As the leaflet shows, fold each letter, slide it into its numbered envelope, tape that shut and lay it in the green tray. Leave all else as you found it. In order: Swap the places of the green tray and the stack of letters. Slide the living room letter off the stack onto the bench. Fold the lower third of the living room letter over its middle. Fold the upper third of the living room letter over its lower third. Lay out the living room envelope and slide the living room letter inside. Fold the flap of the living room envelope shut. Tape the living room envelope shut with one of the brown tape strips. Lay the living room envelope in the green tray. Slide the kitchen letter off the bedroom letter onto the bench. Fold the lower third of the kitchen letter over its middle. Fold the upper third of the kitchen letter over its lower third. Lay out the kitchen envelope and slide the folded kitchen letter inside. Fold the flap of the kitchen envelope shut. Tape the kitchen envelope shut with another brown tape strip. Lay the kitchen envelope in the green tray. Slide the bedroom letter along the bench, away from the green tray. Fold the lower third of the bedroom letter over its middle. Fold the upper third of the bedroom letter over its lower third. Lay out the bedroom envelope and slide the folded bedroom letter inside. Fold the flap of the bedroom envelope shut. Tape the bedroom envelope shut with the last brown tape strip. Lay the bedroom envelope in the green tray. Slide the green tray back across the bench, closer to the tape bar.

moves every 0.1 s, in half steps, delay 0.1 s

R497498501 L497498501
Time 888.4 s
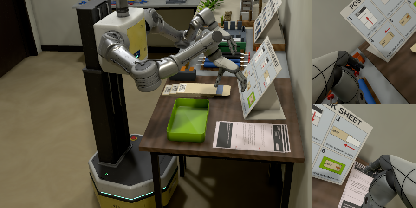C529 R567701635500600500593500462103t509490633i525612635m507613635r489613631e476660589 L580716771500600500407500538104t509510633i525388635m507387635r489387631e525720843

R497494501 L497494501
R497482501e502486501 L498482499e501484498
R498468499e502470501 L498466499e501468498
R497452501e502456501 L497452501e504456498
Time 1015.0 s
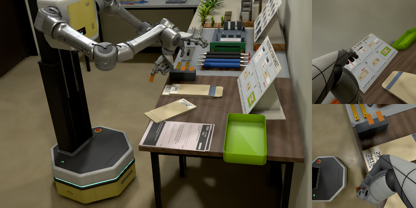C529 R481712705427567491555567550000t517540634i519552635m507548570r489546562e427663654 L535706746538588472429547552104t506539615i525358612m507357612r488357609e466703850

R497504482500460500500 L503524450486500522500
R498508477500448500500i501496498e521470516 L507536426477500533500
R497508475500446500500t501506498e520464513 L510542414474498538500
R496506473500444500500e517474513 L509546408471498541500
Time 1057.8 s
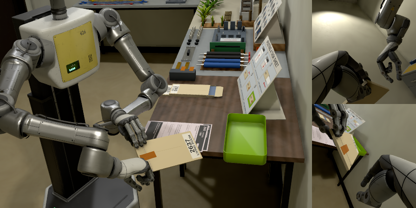C529 R471713491522597512585476546005t516535634i517566635m507547580r489544571e364642505 L466700529545559433468581549003t517461634i525441635m507442635r489444631e480705652

Lt499489497
Lt499489497
Lt499489497
Lt499489496
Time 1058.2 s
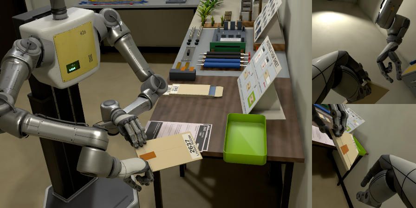C529 R471712491522597511585476546005t516535634i517566635m507547580r489544571e364642504 L466700529545558432468581549003t517461634i525441635m507442635r489444631e480705650

Lt499489496
Lt499489496
Lt499489497
Lt499489497
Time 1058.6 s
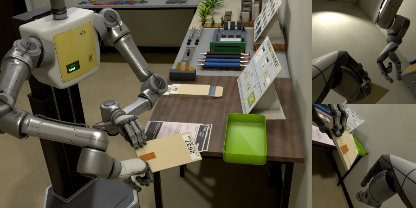C529 R471713490522597511585476546005t516535634i517566635m507547580r489544571e364642504 L466700529545559432468581549003t517461633i525441635m507442635r489444631e480704650

Lt499489497
L501498506500498500500t499489496
L518500521502490501500t499489496
L537504538503482499500t499489496
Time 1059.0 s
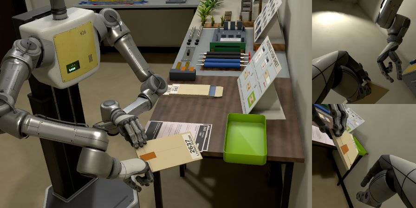C529 R471713490522597511585476546005t516535634i517566635m507547580r489544571e364642504 L467700530545559433467581549003t517461634i525441635m507442635r489444631e480705650

L559508556504470500500t499489497e499514523
L574512571506462502500t499489497e498516525
L581512578507456500500t499489497e496516526
L584512580509454501500t499489496e494516525
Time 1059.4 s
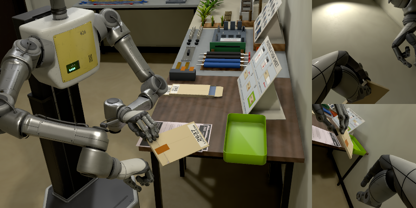C529 R471713490522597511585476546005t516535634i517566635m507547580r489544571e364642504 L478702540556561444458579544003t517461634i525441635m507442635r488444631e480708656

L586512581509454501500t499489496e496514521
L591514581509454501500t499489496e499510521
L592514580507454500500t499489497e501506517
L591512577507454500500t499489497e504502512
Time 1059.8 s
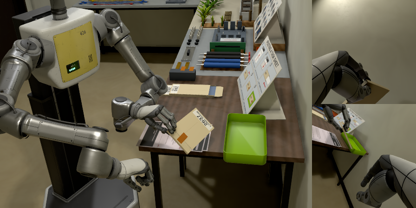C529 R471713490522597511585476546005t516535634i517566635m507547580r489544571e364642504 L497705557569564468445576533003t517461633i525441635m507442635r488444631e480711662

L597512567507458500500t499489497e509496508
L606510553507464500500t499489496e518490505
L612508536507472500500t499489496e526482500
L615506516504480500500t498489496e530474493
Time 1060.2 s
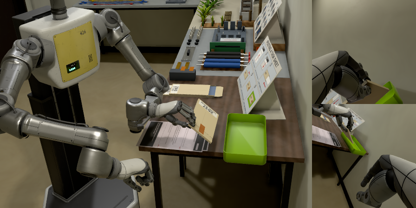C529 R471713490522597511585476546005t516535634i517566635m507547580r489544571e364642504 L520708572575566494436575519003t517461634i525441635m507442635r488444631e482710665

L617502499501488498500t498489497i498507498e534466488
L615502487t498489497e536464485
L612500481500500500500t498489497e534462479
L608500479t498489496m499502499e532462475
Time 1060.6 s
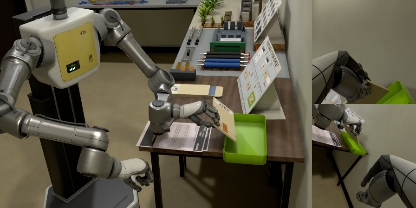C529 R471713490522597511585476546005t516535634i517566635m507547580r489544571e364642504 L544709571575566501435575515003t517461634i524441636m507442635r488444631e489704663

L590498481t498489496e525464476
L570498487t498489496
L538496493t498489497
L513498499t498489497i499508497
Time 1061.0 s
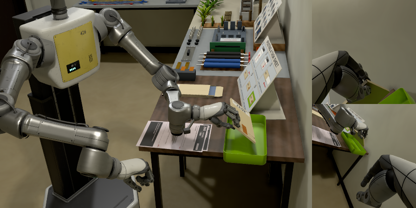C529 R471713490522597511585476546005t516535634i517566635m507547580r489544571e364642504 L562710567575566501435574515003t517461633i524441636m506442635r488444631e494698659

Lt498489497
Lt498489496
Lt498489496
Lt497489496
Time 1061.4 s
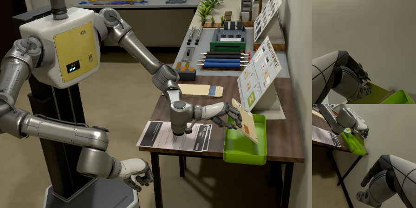C529 R471713490522597511585476546005t516535634i517566635m507547580r489544571e364642504 L562710567575566500435574515003t517461634i525441636m506442635r488444631e494697659

Lt497489497
L499498502t497489497
Lt497489497
Lt497489496
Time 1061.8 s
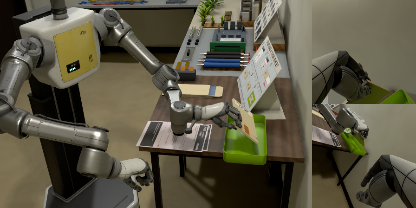C529 R471713490522597511585476546005t516535634i517566635m507547580r489544571e364642504 L562710567575566500435574515003t517461634i525441636m506442635r488444631e494697659

Lt497489496
Lt497489496
L506510502t497489497
L517528499t497489497
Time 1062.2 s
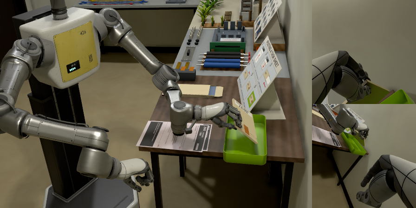C529 R471713490522597511585476546005t516535634i517566635m507547580r489544571e364642504 L562710567575566500435574515003t517461634i525441636m506442635r488444631e494697658

L526546500500498500500t497489497
L529554499t496489496
L524554499t496489496
L516548501t496489496
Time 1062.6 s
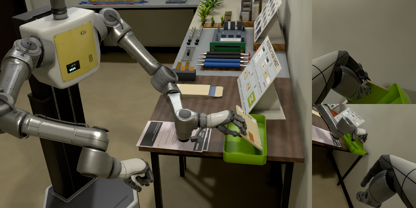C529 R471713490522597511585476546005t516535634i517566635m507547580r489544571e364642504 L568720566575566501435574515003t517461634i525441636m506442635r488444631e493697656

L505540503499500502500t496489497
L498536503500500507500t496489497
L490530505503500514500t496489497
L484526506503502521500t496489496
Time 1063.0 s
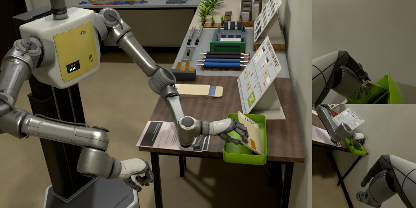C529 R471713490522597511585476546005t516535634i517566635m507547580r489544571e364642504 L569728566574567502433573515004t517462634i525441635m506442635r488444631e490698653

L481522507504502527500t496488495
L484520506507500530500t496488495m501501500r500501500e500498496
L488514504507500526500t496487495
Lt497485496i499506498
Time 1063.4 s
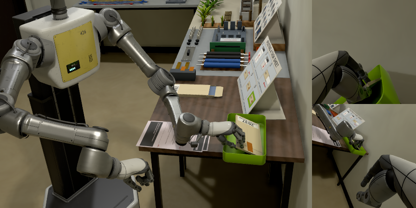C529 R471713490522597511585476546005t516535634i517566635m507547580r489544571e364642504 L565734567560580504421558518007t516465634i524442635m506442635r489445630e489699654

L498502503501500506500t498484495i499505498
Lt498484495r500501500
Lt498484495
Lt499492498i500503499m500502499r501500500
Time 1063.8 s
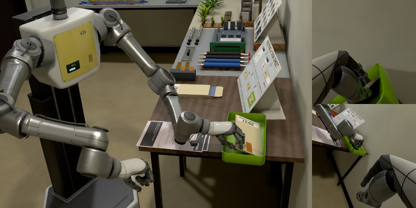C529 R471713490522597511585476546005t516535634i517566635m507547580r489544571e364642504 L565735567557582505419555519008t516466635i524442635m507441636r489445631e489699654

Lt500501500i500501500m500501500r500499500
Li500499500m500499500
Lr499499500
Lt500499499i500498500m500498500r500498500
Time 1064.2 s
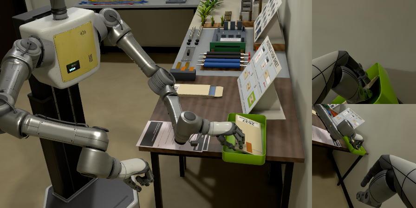C529 R471713490522597511585476546005t516535634i517566635m507547580r489544571e364642504 L565735567557582505419555519011t515469635i524442635m507441635r489445631e489699654

Lt500500499i500498500m500498500r500498500
Lt500503499i500494500m500494500r500494500
Lt499505499i500487500m500490500r500491500
Lt499507500i500485501m500488500r500486500
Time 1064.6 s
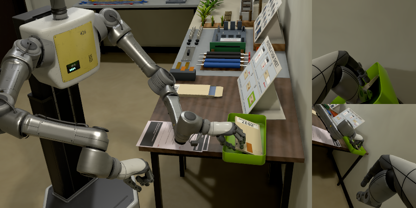C529 R471713490522597511585476546005t516535634i517566635m507547580r489544571e364642504 L565735567556582505418555519018t515471634i524437635m507436635r488441631e489699654

Lt499508500i500487501m500488500r500484501
Lt499508500i501490500m500488500
Lt499507500i501493500m500491500r500488500
hold
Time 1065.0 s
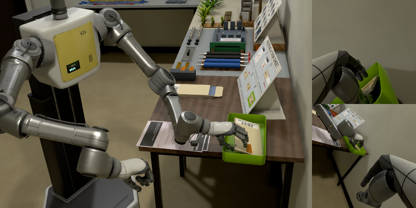C529 R471713490522597511585476546005t516535634i517566635m507547580r489544571e364642504 L565735567556582505418555519040t514479634i524422636m507423635r488425631e489699654

Lt500502500i500498500
Lt500499500
Lt500499500
L501502503501500506500
L503508502502500515500t500499500
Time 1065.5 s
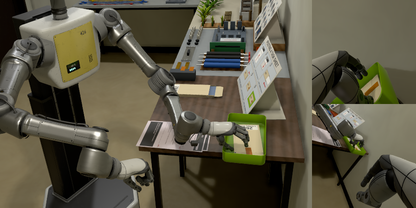C529 R471713490522597511585476546005t516535634i517566635m507547580r489544571e364642504 L565735567556582505418555519048t513482634i525418635m507417635r488417631e489699654

L504510500503500521500
L507512500505500522500
L509512501505500522500
L509512501503500521500
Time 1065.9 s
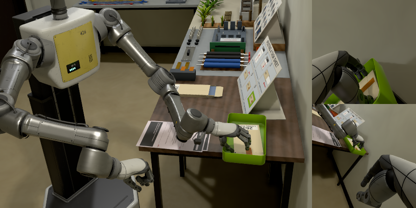C529 R471713490522597511585476546005t516535634i517566635m507547580r489544571e364642504 L566738567543590508411541520048t513481634i525417635m507417635r488417631e490697652

L507510500505500522500
L506508502506500525500
L501492503503500521500
L495462504
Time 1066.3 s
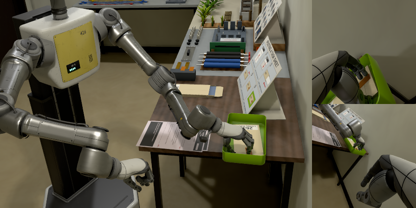C529 R471713490522597511585476546005t516535634i517566635m507547580r489544571e364642504 L567741566528595512406525521048t513481634i525417635m507417635r488417631e490694647

L487436506
L484426506
L479422508
L469422508499500497500e512494508
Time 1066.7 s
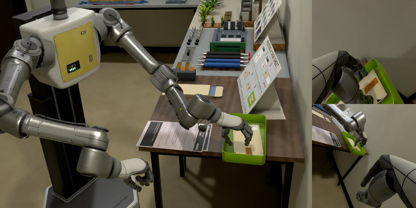C529 R471713490522597511585476546005t516535634i517566635m507547580r489544571e364642504 L564729567526596511405523522047t513481634i525417635m507417635r488417631e492693649

L449432513499500490500e504508517
L424454518498498485500e489528524
L402474523497498479500
L391488526496500476500
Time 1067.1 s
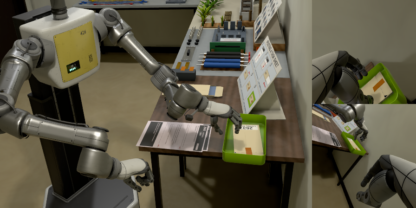C529 R471713490522597512585476546005t516535634i517566635m507547580r489544571e364642504 L555717569532594510407529521047t513481634i525417635m507417635r488417631e493696654

L389496526496500476500
L390500525496498476500e462542523
L399500521496498476500
L414500519497500482500
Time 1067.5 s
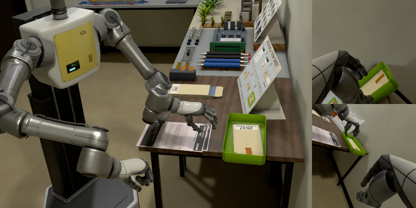C529 R471713490522597511585476546005t516535634i517566635m507547580r489544571e364642504 L530715574550587506414548519047t513481634i525417635m507417635r488417631e485706661

L441500515499500487500
hold
L493500503
hold
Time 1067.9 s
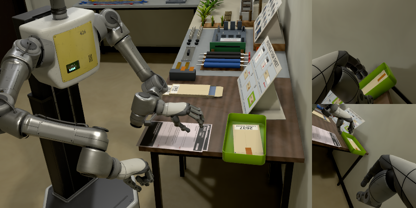C529 R471713490522597511585476546005t516535634i517566635m507547580r489544571e364642504 L521715576556582505418555519047t513481634i525417635m507417635r488417631e481711663

hold
B497502504
B488508515
B476515531
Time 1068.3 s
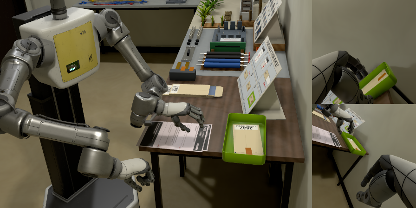C529 R472713492521597512585475547005t516535634i517566635m507547580r489544571e365642504 L521715578556583506418554518047t513481634i525417635m507417635r488417631e480711664

B464522546
B454527557
B449531563
B448531565
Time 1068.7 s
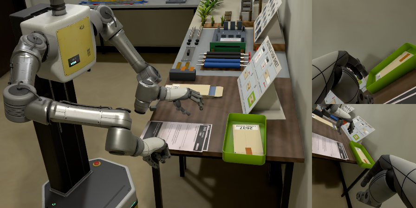C529 R487712525520597514578476558005t516535634i517566635m507547580r489544571e377641518 L524715617555583513416554506047t513481634i525417635m507417635r488417631e473711691

B450529562
B457526554
B467521542
B479513527
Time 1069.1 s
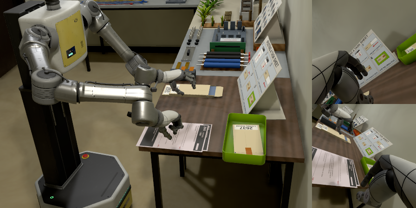C529 R498712562517597517568476569005t516535634i517566635m507547580r489544571e393642543 L520715659552583521416554494047t513481634i525417635m507417635r488417631e456711729

hold
hold
hold
hold
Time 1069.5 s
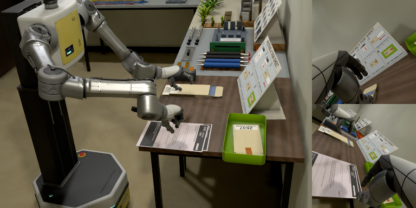C529 R501713573516597518565476572005t516535634i517566635m507547580r489544571e397642550 L518715671551583524417554490047t513481634i525417635m507417635r488417631e451711738

hold
hold
hold
hold
